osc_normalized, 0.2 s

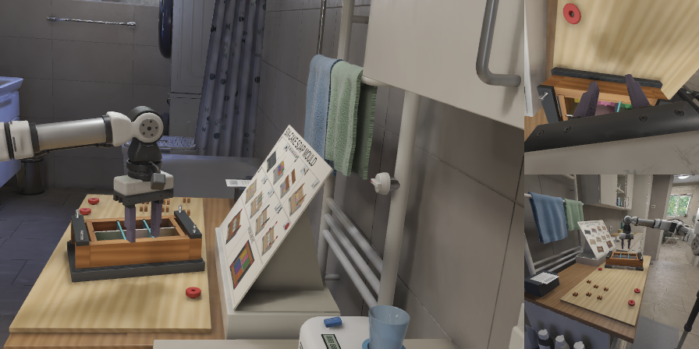R 693 -278 121, 0 1 -100, -82 -57 -1, 45. Camera 760 -1424 552, 14 96 -25, 99 -13 7

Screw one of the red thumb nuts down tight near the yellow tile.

[0.205, -0.127, -0.088, -0.005, 0.002, 0.133, 0.18]
